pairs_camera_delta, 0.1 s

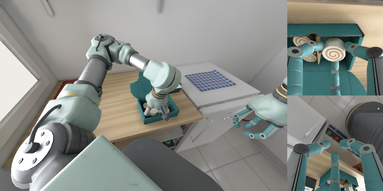R 368 116 347, 1 72 69, -92 28 -28, 23, tips 0 -20 146, 17 10 147, -17 10 147. L 47 73 497, -9 55 83, -69 57 -45, 44, tips 0 29 147, 28 -17 146, -25 -15 146. Base. Head 36 44. Camera 1332, 0 -72 -70

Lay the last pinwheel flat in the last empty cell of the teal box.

R: position x=+0 y=+0 z=+0 grip=+1 thumb thumb_x=+0 thumb_y=+0 thumb_z=+0 index index_x=+0 index_y=+0 index_z=+0 middle middle_x=-1 middle_y=+0 middle_z=+0 | L: position x=-2 y=+9 z=+15 rotation rx=+0.4 ry=-2.1 rz=+1.5 grip=-15 thumb thumb_x=+0 thumb_y=-4 thumb_z=-1 index index_x=-4 index_y=+3 index_z=-2 middle middle_x=+4 middle_y=+2 middle_z=-1 | base forward=+0 left=+0 turn_left=+0.0 | head pan=-0.1 tilt=+0.0
